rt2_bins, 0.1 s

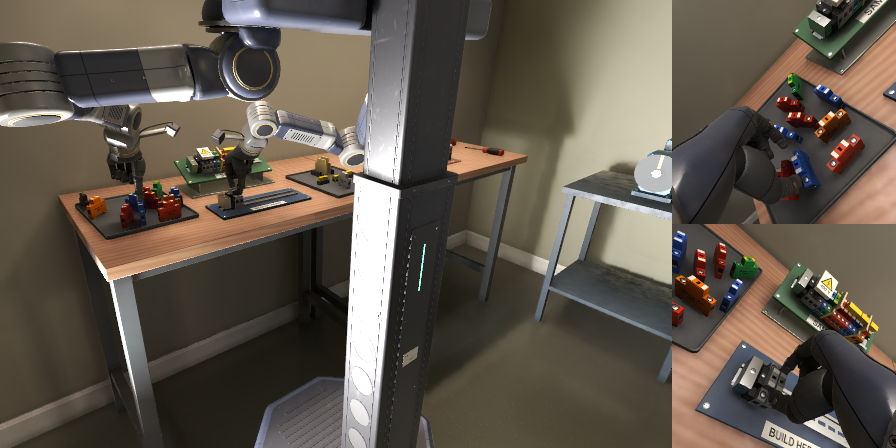R 419 66 881, 4 2 -100, 100 -1 4, 10, tips 15 31 123, 15 66 125, 6 45 63, -10 43 56, -22 42 51. L 466 305 903, 3 -1 -100, -98 21 -4, 23, tips 15 -20 125, 15 -73 126, 6 -44 74, -10 -40 66, -21 -39 59. Base. Camera -571 562 1235, 69 -61 -39, -65 -76 3

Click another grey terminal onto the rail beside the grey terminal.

0 128 128 131 128 128 128 255 128 128 128 128 128 128 128 128 128 128 128 128 128 128 128 128 128 128 128 128 128 192 128 128 128 128 128 128 128 128 128 128 128 128 128 128 128 128 128 128
